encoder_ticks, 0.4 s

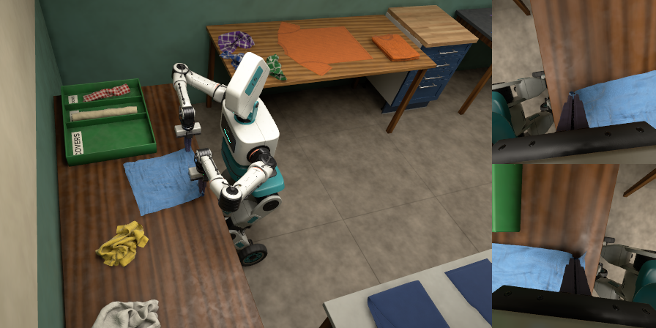R joints 101 47 -97 135 97 -86 -2, 303 -158 51, -1 0 -100, -100 1 1, 1. L joints 109 41 -104 133 100 -79 -1, 305 134 52, -1 0 -100, 100 0 -1, 2. Torso joints 264. Base. Camera 686 1254 1606, -31 -59 -74, -93 34 12
3203,2586,945,3589,3151,1073,2026,1,3290,2511,860,3563,3184,1148,2041,2,264,0,0,2048

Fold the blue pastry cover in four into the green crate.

3162,2581,926,3550,3157,1084,1989,0,3248,2501,843,3524,3195,1154,2006,0,264,0,0,2048
